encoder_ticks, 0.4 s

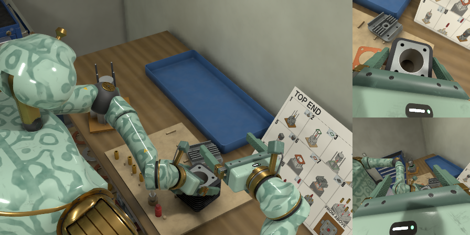R joints 26 51 5 122 -76 73 -56, 423 -200 389, 24 97 -7, 97 -24 -9, 110. L joints 78 4 -104 100 58 -115 -34, 495 -38 95, 76 5 -65, 6 -100 0, 110. Torso joints 310. Base. Camera -153 -722 1109, 49 60 -64, 77 -64 -1
2339,2628,2109,3438,1178,2878,1405,110,2941,2089,861,3184,2705,745,1661,110,310,0,0,2048

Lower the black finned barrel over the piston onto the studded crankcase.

2339,2628,2109,3437,1178,2878,1405,110,2932,2086,850,3172,2687,759,1660,110,310,0,0,2048
